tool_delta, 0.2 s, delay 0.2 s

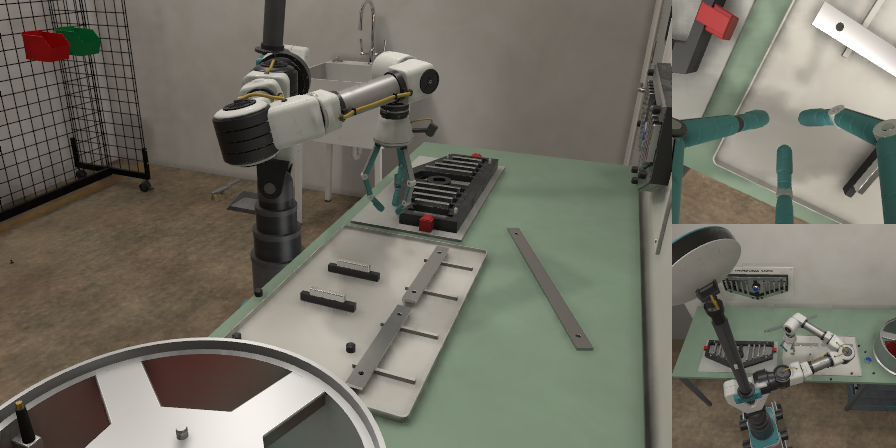R 121 505 1226, 1 100 2, -42 3 -91, 32, tips 0 -22 199, 19 11 199, -19 12 199. Base. Camera 611, 0 41 91, 100 0 0

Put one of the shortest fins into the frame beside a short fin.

R481638509497500499501t500500500i500500500m500500500 B500500500
